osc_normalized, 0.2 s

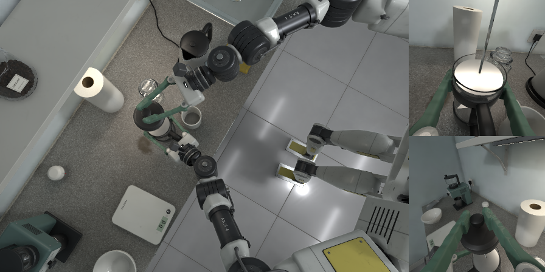R 796 277 328, 57 78 -26, 81 -59 0, 24. L 801 273 120, 90 -28 -34, -30 -95 0, 88. Camera 579 353 1012, 6 -13 -99, -90 -43 0

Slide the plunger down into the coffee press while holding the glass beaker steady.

[0.000, 0.000, 0.000, 0.000, 0.000, 0.000, 1.00, 0.000, 0.000, 0.000, 0.000, 0.000, 0.000, -0.25]
